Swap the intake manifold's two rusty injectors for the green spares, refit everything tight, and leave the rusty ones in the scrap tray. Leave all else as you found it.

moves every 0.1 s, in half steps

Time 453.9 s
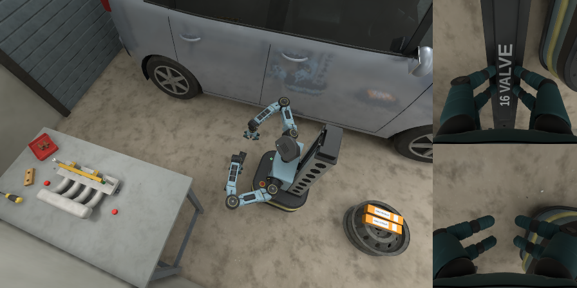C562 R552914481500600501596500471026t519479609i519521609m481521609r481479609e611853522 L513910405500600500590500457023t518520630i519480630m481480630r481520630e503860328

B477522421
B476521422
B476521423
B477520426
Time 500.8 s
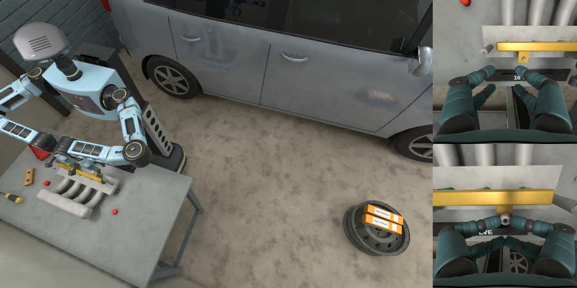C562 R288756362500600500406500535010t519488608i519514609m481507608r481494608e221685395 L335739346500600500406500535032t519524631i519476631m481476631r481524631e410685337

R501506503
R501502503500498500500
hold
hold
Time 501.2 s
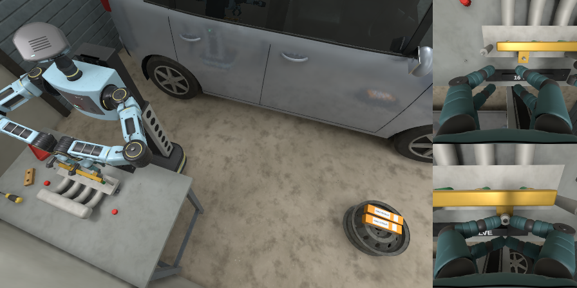C562 R288757362500600500406500534010t519488608i519514609m481507608r481494608e221685395 L335739346500600500406500535032t519524631i519476631m481476631r481524631e410685337

hold
R499504502t500501500i500496498m500498499
R499508502
R499512502
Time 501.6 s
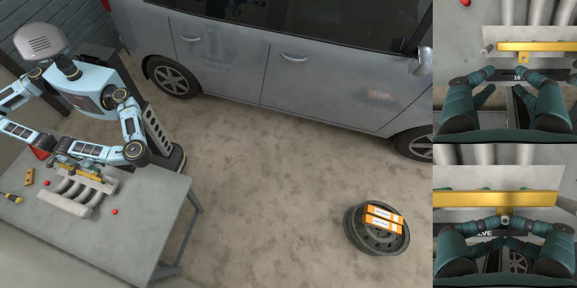C562 R288758362500600500406500534010t519487609i519513608m481507608r481494608e221685395 L335739346500600500406500535032t519524631i519476631m481476631r481524631e410685337

R501512503i500498498m500499499e506498494
Rt500501500i500499500m500499500r500501500e502494497
Rt500499500i500501500m500501500r500499500
Rt500497500i500504500m500503500r500497500
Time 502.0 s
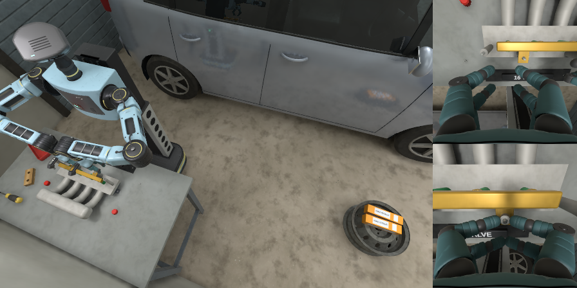C562 R288759362500600500406500534012t519486609i519514609m481508608r481493608e221685395 L335739346500600500406500535032t519524631i519476631m481476631r481524631e410685337

Rt500495500i500506500m500505500r500494500
Rt500491499i500509500m500512500r500487500
Rt500495500i500504501m500511501
Rr500492501
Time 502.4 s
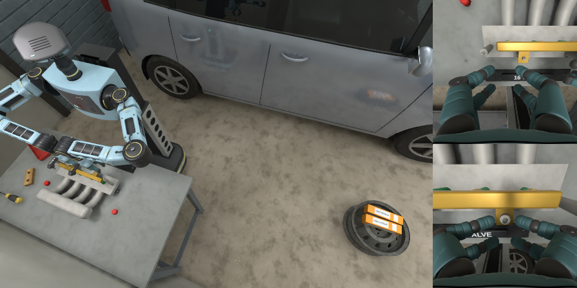C562 R288759363500600500406500534026t519479609i519521609m481518609r481482608e221685395 L335739346500600500406500535032t519524631i519476631m481476631r481524631e410685337

hold
Rm500502500
Rr500499500
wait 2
R499492502
R499480502
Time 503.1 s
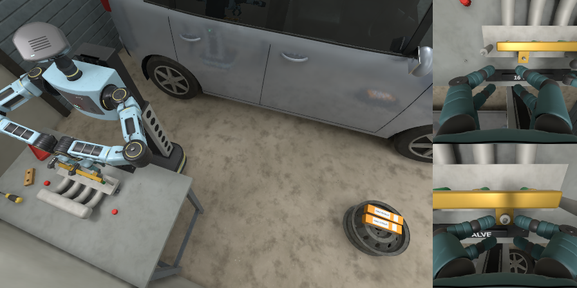C562 R288759363500600500406500534025t519479609i519521610m481521609r481479609e221685395 L335739346500600500406500535032t519524631i519476631m481476631r481524631e410685337

R495458504
R484442507 L496500502m500501500
R457434516500498500500 L478500509t500493498i500510497m500511497r500490498
R425438526500494500500 L449500517t500497500i500502500m500503500r500498500
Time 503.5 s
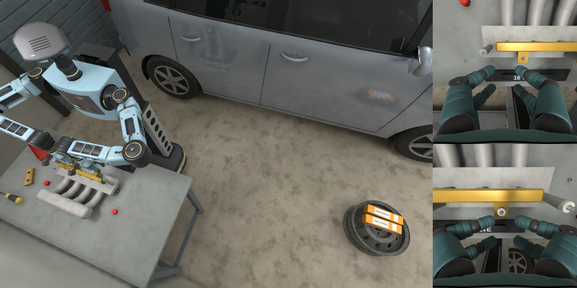C562 R285750363500600500406500534025t519479609i519521610m481521609r481479609e218681398 L334739346500600500406500535029t519523631i519478631m481478631r481522630e409685337

R389452537502492501500 L407502531t500491498i500514496m500514496r500486496
R364466544502490501500 L369504543t500501501i500498501m500497501r500502501e357502476
R349476549502488501500 L344504553499498502500e330502488
R345480551500488500500 L332504557e323500504
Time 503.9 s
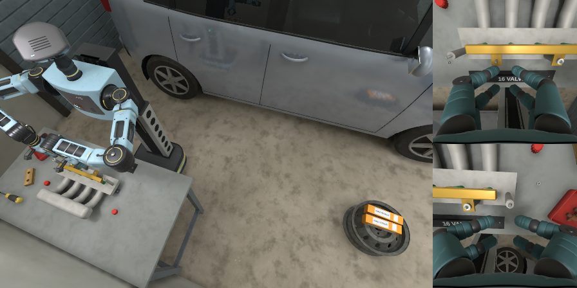C562 R265744369500600500404500528025t519479609i519521610m481521609r481479609e208679419 L315740351501600500406500535021t519519631i519482630m481482630r481518630e389686333

R345480551501488503500 L331504559
R347480552501488503500 L331504559
R350480550501488503500 L335504557
R359482548502490501500 L341504554
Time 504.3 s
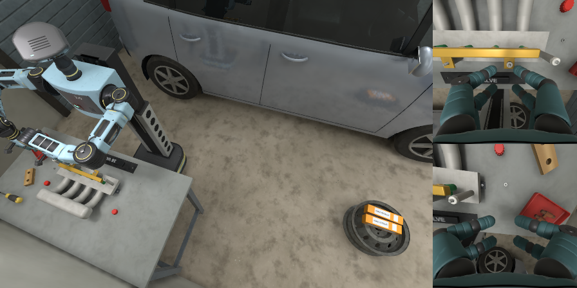C562 R238740376501600499402501522025t519479609i519521610m481521609r481479609e205681445 L286740360501600500406501534025t519521631i519479631m481479631r481521631e359686338

R383486540502492501500 L368504545
R414490531501494503500 L400502534
R451494519 L442500520
hold
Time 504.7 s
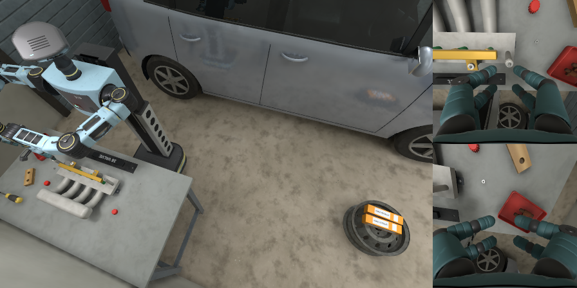C562 R222739382501600500402501518025t519479609i519521610m481521609r481479609e207682457 L266741366501600500406501534025t519521631i519479631m481479631r481521631e341686348

hold
L503498499499500502500
hold
hold
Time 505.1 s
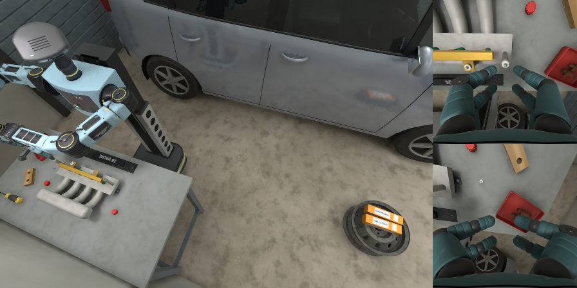C562 R221738382500600500402500518025t519479609i519521610m481521609r481479609e207682457 L266741366500600500406500534025t519521631i519479631m481479631r481521631e341686349

L501512503
L501526503
L503538502
L503538502t500495500i500504500m500505500r500495500
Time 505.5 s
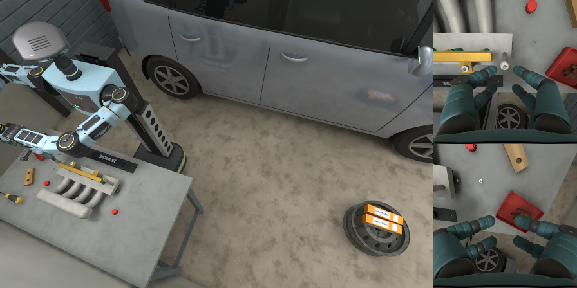C562 R221738382500600500402500518025t519479609i519521610m481521609r481479609e207682457 L265745366500600500406500534025t519521631i519479631m481479631r481521631e340687349

L503526502
Lt500495500i500504500
Lt500495500i500504500m500505500r500495500
Lt500495500i500504500m500505500r500495500
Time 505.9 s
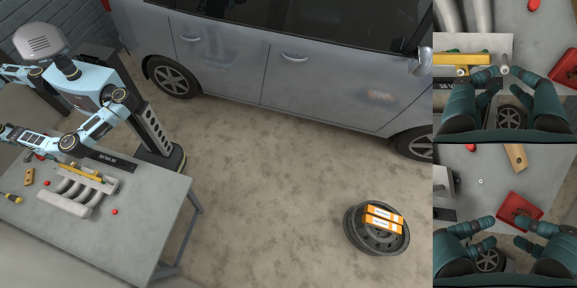C562 R221738382500600500402500518025t519479609i519521610m481521609r481479609e207682457 L265748366500600500406500534015t519515631i519483631m481484631r481516631e340689349

Lt500495500i500504500m500505500
Lt500499500i500499500m500505500r500495500
Li500499500m500505500r500495500
Lm500505500r500495500
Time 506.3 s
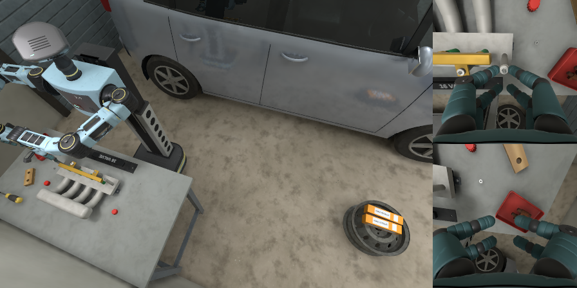C562 R221738382500600500402500518025t519479609i519521610m481521609r481479609e207682457 L265748366500600500406500534013t519513631i519484631m481490631r481510631e340689349

Lm500505500r500495500
Lm500505500r500495500
Lt500496498i500505498m500503498r500497498
Lt500493498i500510497m500507496r500493496
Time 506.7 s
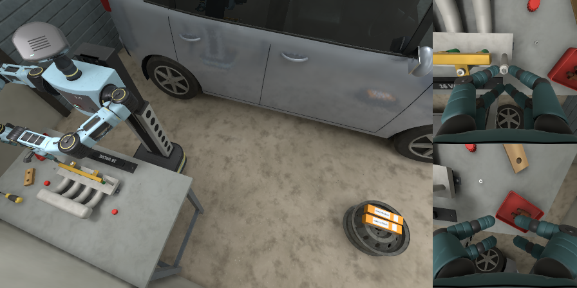C562 R221738382500600500402500518025t519479609i519521610m481521609r481479609e207682457 L265748366500600500406500534012t519512631i519484631m481493631r481507631e340689349

Lt500491496i500514495m500511493r500489493
hold
Lt500491497m500511495r500489495
Lt500492497
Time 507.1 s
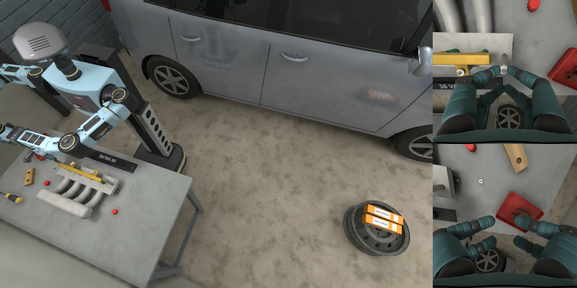C562 R221738382500600500402500518025t519479609i519521610m481521609r481479609e207682457 L265748366500600500406500534009t519511630i519486631m481494630r481505630e340689349

hold
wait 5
L503492502
L503486502
L503480502
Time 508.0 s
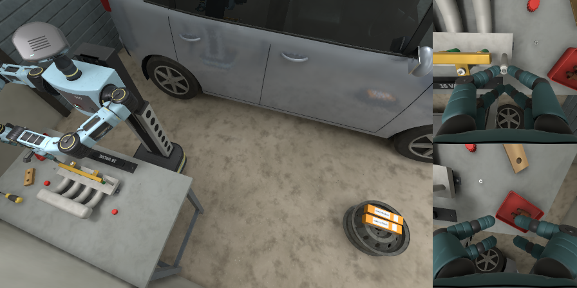C562 R221738382500600500402500518025t519479609i519521610m481521609r481479609e207682457 L265747366500600500406500534009t519511631i519486631m481494630r481506630e340688349

L503476502
L502474501
L502476501
hold
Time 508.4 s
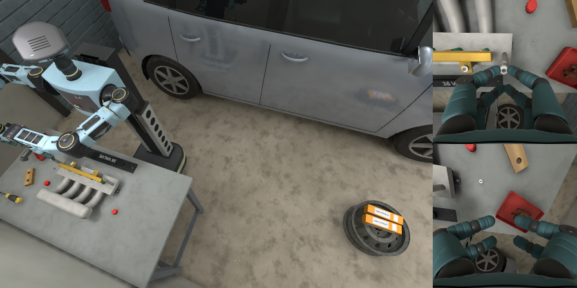C562 R221738382500600500402500518025t519479609i519521610m481521609r481479609e207682457 L265743366500600500406500534009t519511631i519486631m481494630r481506630e340686349

hold
hold
L504498500
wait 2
R511512493500488500500 L515494498
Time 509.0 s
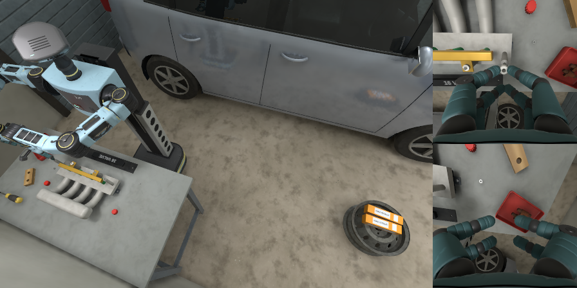C562 R221738382500600500402500518025t519479609i519521610m481521609r481479609e207682457 L265742366500600500406500534009t519511631i519486631m481494630r481506630e340686349

R521528482500474500500 L530490493
R537554464500452500500 L557486484
R551576449500434500500 L581484476
R559592440500422500500 L601486471
